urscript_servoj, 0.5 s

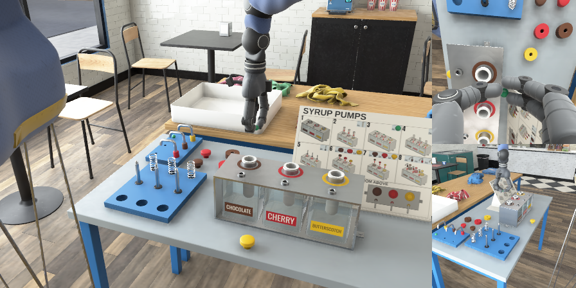R joints 96 68 -120 113 -67 -8 141, 599 -483 241, -1 0 -100, 99 -13 -1, 1, tips 0 -14 159, 15 5 158, -15 14 160. Torso joints 927. Base. Camera -485 -648 727, 87 23 -44, 24 -97 -2
servoj([1.6736, 1.1818, -2.0986, 1.9802, -1.1628, -0.1349, 2.4673])
rq_move(253)
set_thumb([0.000, -0.014, 0.159])
set_index([0.015, 0.005, 0.158])
set_middle([-0.015, 0.014, 0.160])
set_torso([0.927])
set_base([0.000, 0.000, 0.0000])

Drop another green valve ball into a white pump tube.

servoj([1.6547, 1.3675, -2.1354, 1.9583, -1.1235, -0.1664, 2.2570])
rq_move(255)
set_thumb([0.000, -0.010, 0.157])
set_middle([-0.015, 0.008, 0.157])
set_base([0.000, 0.000, 0.0003])
